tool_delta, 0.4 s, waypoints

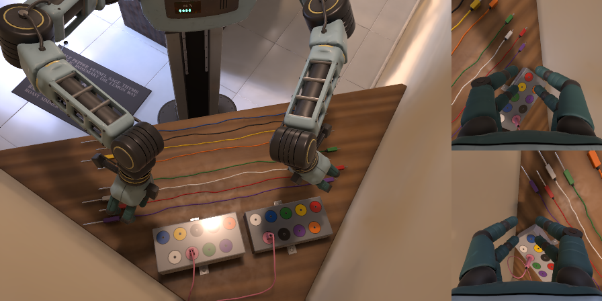R -176 724 193, -23 95 -22, 40 30 87, 26, tips 19 -21 131, 19 21 131, -19 21 131, -19 -21 131. L 252 721 275, 47 88 10, 72 -31 -62, 25, tips 19 21 131, 19 -21 131, -19 -22 131, -19 21 131. Base. Camera 906, 5 91 42, 100 -5 0

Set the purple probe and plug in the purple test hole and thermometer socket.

R536502546502535457501t500500500i500500500m500501500r500500500 L527498555487534543501t500500500i500500499m500500500r500501500 B500500500
